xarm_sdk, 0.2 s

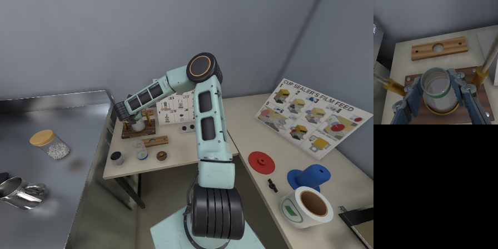R 675 78 117, 69 -13 -71, -18 -98 1, 48. Base. Camera -9 96 669, 61 -34 -71, -48 -88 0
arm.set_servo_cartesian([674.6, 77.8, 116.9, 179.6, -44.4, -10.0])
arm.set_gripper_position(297)
base.move(0.0, 0.0, 0.0)

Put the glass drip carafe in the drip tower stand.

arm.set_servo_cartesian([674.7, 77.9, 116.9, 179.5, -44.4, -10.0])
arm.set_gripper_position(453)
